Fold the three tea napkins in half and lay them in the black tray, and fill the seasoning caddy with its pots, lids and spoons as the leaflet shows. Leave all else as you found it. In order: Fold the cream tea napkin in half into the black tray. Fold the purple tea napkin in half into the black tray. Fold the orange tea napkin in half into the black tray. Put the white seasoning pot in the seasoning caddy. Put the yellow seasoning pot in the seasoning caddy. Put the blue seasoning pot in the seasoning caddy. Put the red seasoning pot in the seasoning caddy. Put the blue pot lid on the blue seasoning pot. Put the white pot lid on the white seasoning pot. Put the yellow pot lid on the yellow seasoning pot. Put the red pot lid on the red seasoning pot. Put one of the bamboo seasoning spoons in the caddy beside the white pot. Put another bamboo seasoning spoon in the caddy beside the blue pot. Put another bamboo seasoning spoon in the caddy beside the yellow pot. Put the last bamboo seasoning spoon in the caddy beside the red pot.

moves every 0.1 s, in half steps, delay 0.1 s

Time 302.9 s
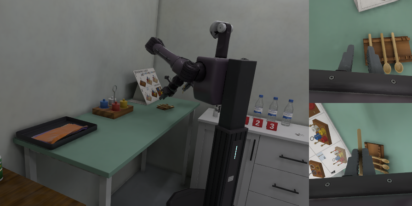C515 R568587714444579525553558438007e681526702 L523601676455574550574500567024e501503621

R515496498479522511500 L508510507502496501500e521502522
R514496499482522510500 L506510506500496500500e516508519
R512496500482522510500 L506512506500496500500e518506520
R513496498479524511500 L506512506502496501500e524502522
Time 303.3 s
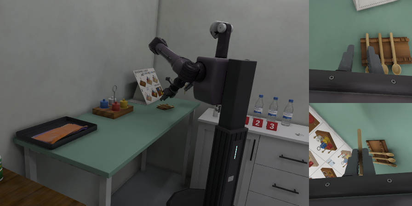C515 R572586715441578523536550422007e687528699 L525603678453574549572501569024e506502626

R513496498479524511500 L505512508502496501500
R513498498479522511500 L504512505502496501500
R513498498479522511500 L504512505502494501500e521506520
R513496498479522511500 L504512505e524504519
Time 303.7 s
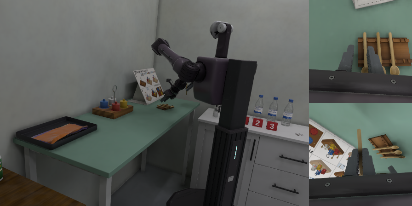C515 R575586715439576521517539410007e691529696 L526606680451573548570500572024e510504631

R514496497482522510500 L504512505502496501500e520508517
R512496496482522510500 L503514502502496501500
R511498497482520510500 L503512502502496501500
R509498496483518508500 L502510504502496501500
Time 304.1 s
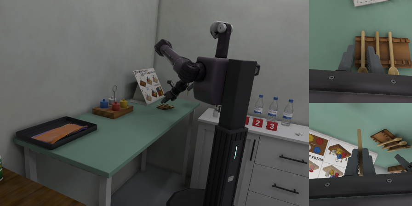C515 R578586715436574521498526403007e696531693 L527609682449572547567500574024e515505635

R509498496483516508500 L501510503
R508496498486516508500 L502510501500496500500
R508498498489516507500 L503510499500496500500e516506512
R508498495490514505500 L502508501502498501500e522498511
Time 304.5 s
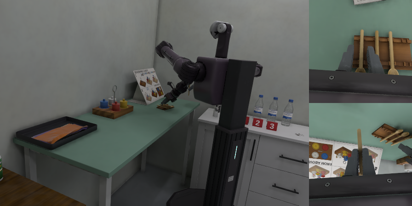C515 R580585715434572520484513402007e699532690 L527612683447571545565500576024e517508637

R508498495490510505500 L502506501502498501500e520496510
R505498496490508505500 L501506498e516498508
R502498497492508505500 L501504498500498500500e513498506
R502498497495508501500 L500504500
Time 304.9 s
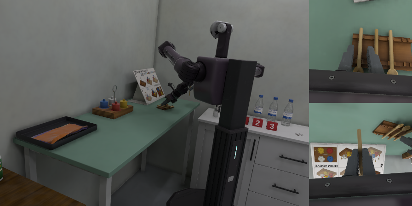C515 R581585715433571520475504403007e702532688 L528614684446571545564500577024e522507639

R502498497497504501500
R501498498499502502500
hold
R499498497
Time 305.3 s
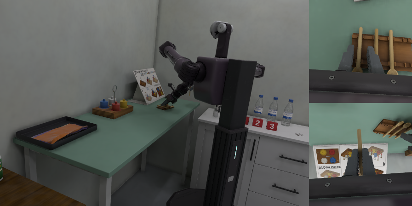C515 R582585715432571520471501404007e702533687 L528614684445571544563500577024e523507640

hold
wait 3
R498498496 L498500496
R496498495 L496500495
hold
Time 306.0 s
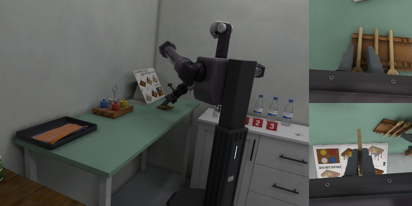C515 R582585715432571521471500404007e702533687 L528614684445571544563500577024e522507639

hold
hold
L499500497
L499502497
L498506499
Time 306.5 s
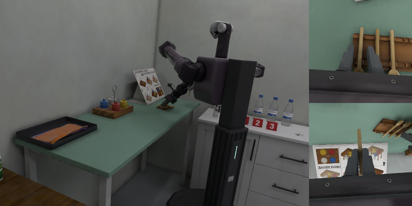C515 R581585715432571521471500404007e702533687 L527615684445571544563500577024e522507639

L497508501
L496508500502500501500
L496508500
L496510500
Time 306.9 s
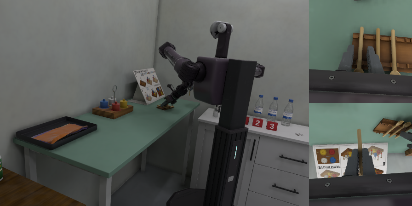C515 R581585715432571521471500404007e702533687 L527616684445571545563500577024e522508640

L498508499
L498506499
hold
hold
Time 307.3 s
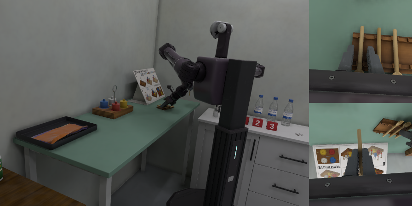C515 R581585715432571521471500404007e702533687 L526618685445570545563500577024e522510641

hold
L501498498500500500476
hold
hold
hold
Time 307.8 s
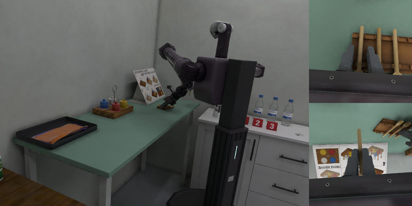C515 R581585715432571521471500404007e702533687 L526618685445570545563500577017e522510641

hold
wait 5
L500494496
L500486496
L499480497
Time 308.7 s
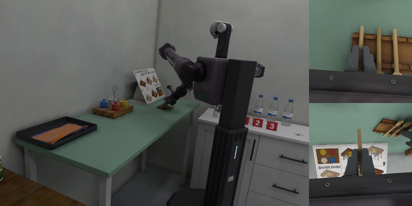C515 R581585715432571521471500404007e702533687 L526618685445570545563500577007e522510641

L498476496
L498470496
L499464497
L499462497501498498500
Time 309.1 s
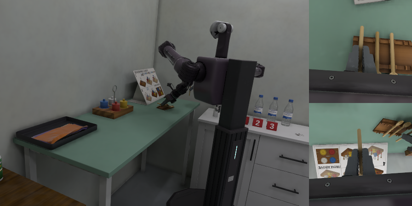C515 R581585715432571521471500404007e702533687 L526613685445571545563500577007e521506639

L499464497503494495500
L498464496506488487500
L492466493507484481500
L488466493509480477500
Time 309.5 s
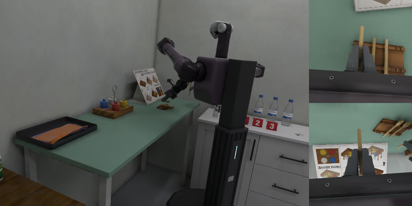C515 R581585715432571521471500404007e702533687 L526605684446572544560496580007e518501634

L484468492509478477500e459480456
L480468490507480476500e457482451
L480470490507480476500
L477472491509478477500
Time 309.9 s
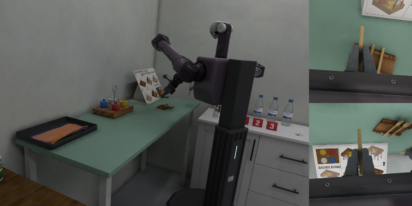C515 R581585715432571520471500404007e702533687 L523598683453578541545481588007e508496624

L474474489509478477500
L477478488508480475500
L479480488508480475500
L481482489509478477500
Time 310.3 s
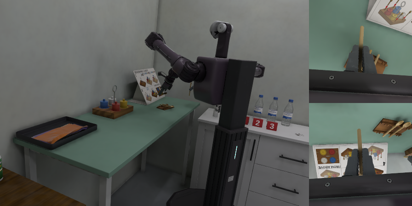C515 R581585715432571521471500404007e702533687 L518593681461584539525469592007e498496612

L486486489508480479500
L490492489508480479500
L493494489509478477500
L496496488507478476500
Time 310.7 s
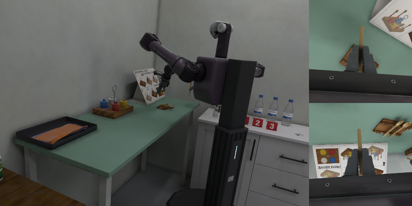C515 R581585715432571521471500404007e702533687 L514590680470587539505461592007e492498602

L497496489507480476500e481512465
L497496489509480477500
L499496490509478477500
L499496490508478475500
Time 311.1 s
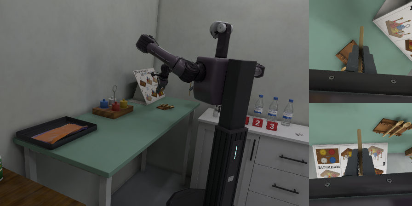C515 R581585715432571521471500404007e702533687 L514589678479589540483456588007e487501594

R499498497 L498496492510480476500
L498496492509480477500
L499496490509480477500
L498496492509480477500
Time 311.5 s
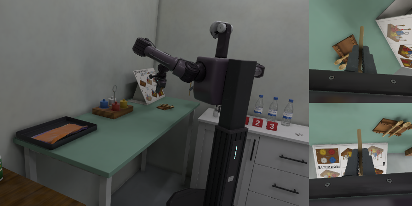C515 R581585714432571521471500404007e702533687 L513588676489589544461456581007e483506585

L498496492507478476500
L500496493507478476500
L500496493509480477500
L498496492509480477500e496516465
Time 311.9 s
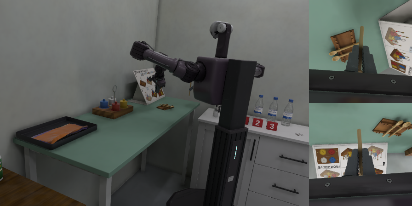C515 R581585714432571521471501404007e702533687 L513588675496588547443459571007e481511577

L500496493509478477500
L500494493509478477500
L500496493508480475500
L500496496508480475500
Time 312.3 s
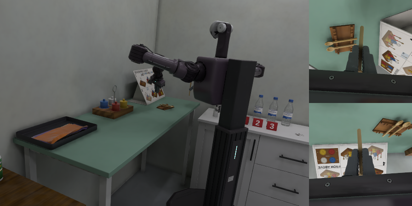C515 R581585714432571521471501404007e702533687 L512587674503584554424467556007e480516569

L500496496509480477500
L500496496508480479500
L500496496507482481500
L500498496507484481500
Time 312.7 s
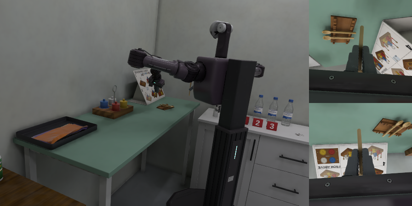C515 R581585714432571521471501404007e702533687 L512586673509579560412479542007e480521562

L502498497507484481500
L502496497507486485500
L499496497506486487500
L501498498506488487500
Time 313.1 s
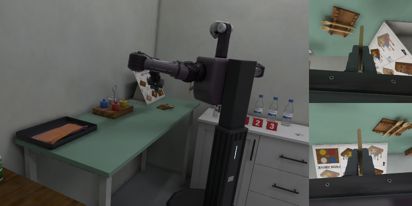C515 R581585714432571521471501404007e702533687 L512586673512575565405490530007e480525556

L501498498505490489500
L502496497503492490500
L502496497502492492500
L501498498501494494500
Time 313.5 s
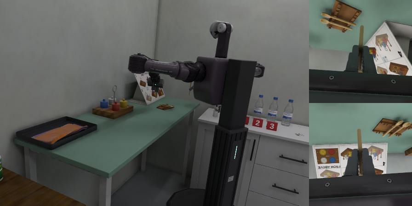C515 R581585714432571521471501404007e702533687 L512585672513572569402497522007e481528553

hold
L501500498501498498500
hold
hold
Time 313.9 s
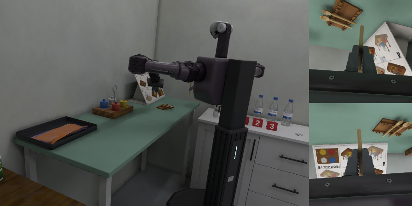C515 R581585714432571521471501404007e702533687 L512585673513571570402500519007e481528553

hold
L501498498
hold
hold
L503498499
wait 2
L501498498
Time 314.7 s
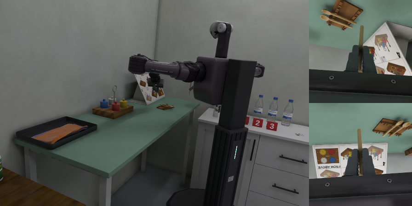C515 R581585714432571521471501404007e702533687 L513585673513570570402500518007e481528553

B500500501
B501503507
B502507519
B504513533
B505518545
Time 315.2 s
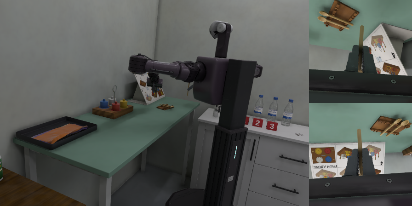C515 R575585713431570518475500403007e698533689 L508585669510571570401500515007e481528549

B506522555
B507525563
B508527570
B508528573
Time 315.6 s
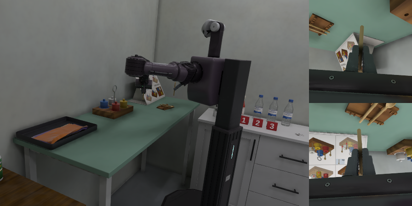C515 R543585702430571506493500400007e672533700 L485585646498571571400501497007e480528526

B507528573
B507528571
B507526567
B506523560
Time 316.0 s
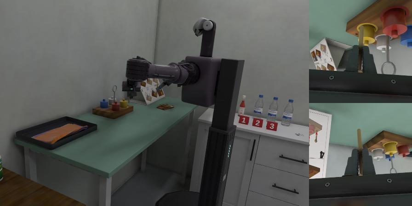C515 R508585680430571490515501401007e634533706 L464585613483570569403501475007e485528495

B505520551
B504515540
B503510527
B502505514
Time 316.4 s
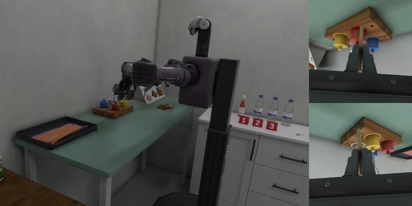C515 R488585661432571480529501404007e606533706 L454585589473570566408501461007e494528473

hold
hold
hold
hold
